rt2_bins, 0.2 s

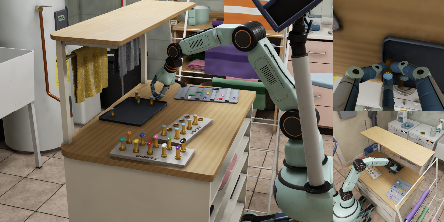R 613 -192 893, 43 -13 -89, 44 89 9, 7, tips 0 -12 146, 11 7 146, -8 5 146. Base. Camera -60 1735 1600, 29 -89 -36, -95 -31 0

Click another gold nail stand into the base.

0 123 138 144 128 128 128 255 128 126 129 131 130 130 124 130 130 128 128 128
